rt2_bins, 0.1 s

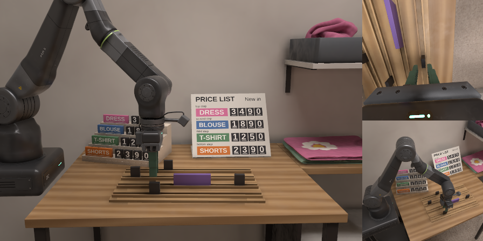R 517 -209 884, 0 1 -100, -6 -100 -1, 24. Base. Camera 572 -1167 1225, 2 98 -20, 100 -3 -1

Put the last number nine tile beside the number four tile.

0 128 127 125 128 128 128 200 128 128 128
